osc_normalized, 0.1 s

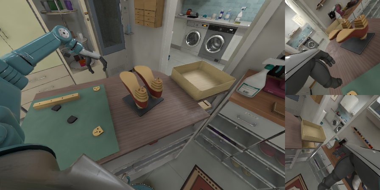R 420 -379 403, 0 0 -100, 100 0 0, 96, tips 15 -12 123, 21 106 124, 4 106 125. L 508 524 178, 0 -1 -100, -81 59 -1, 52, tips 15 -13 124, 24 -80 125, 6 -81 126. Base. Head 27 45. Camera 133 37 511, 64 32 -70, 45 -89 0

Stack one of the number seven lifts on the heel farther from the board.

[0.000, 0.000, 0.000, 0.000, 0.000, 0.000, -1.00, 0.000, 0.000, 0.000, 0.000, 0.000, 0.000, 0.000, 0.000, 0.000, -0.023, 0.099, -0.140, -0.006, 0.003, -0.029, -0.09, 0.000, 0.000, 0.000, 0.000, 0.000, 0.000, 0.000, 0.000, 0.000, 0.000, 0.000, 0.000, 0.000, 0.000]
